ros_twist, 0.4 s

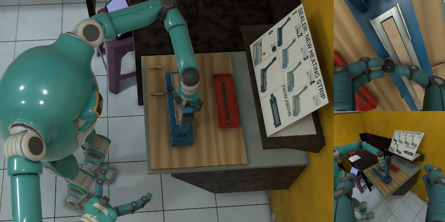R 412 -277 547, 24 93 -30, 97 -26 -4, 126, tips 0 -75 146, 12 74 147, -12 74 147. L 443 253 94, 0 0 -100, -100 7 0, 17, tips 0 18 128, 12 -17 131, -12 -16 131. Base. Camera 634 -633 1816, -14 43 -89, 94 34 2

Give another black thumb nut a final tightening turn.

right_twist: {linear: {x: 0.000, y: 0.000, z: 0.000}, angular: {x: 0.00, y: 0.00, z: 0.00}}
right_gripper: {position: 0.126}
right_thumb: {thumb_x: 0.000, thumb_y: 0.000, thumb_z: 0.000}
right_index: {index_x: 0.000, index_y: 0.000, index_z: 0.000}
right_middle: {middle_x: 0.000, middle_y: 0.000, middle_z: 0.000}
left_twist: {linear: {x: -0.001, y: 0.000, z: 0.082}, angular: {x: 0.01, y: -0.11, z: -0.01}}
left_gripper: {position: 0.043}
left_thumb: {thumb_x: 0.000, thumb_y: 0.036, thumb_z: 0.005}
left_index: {index_x: 0.000, index_y: -0.041, index_z: 0.003}
left_middle: {middle_x: 0.000, middle_y: -0.044, middle_z: 0.003}
cmd_vel: {linear: {x: 0.000, y: 0.000}, angular: {z: 0.000}}
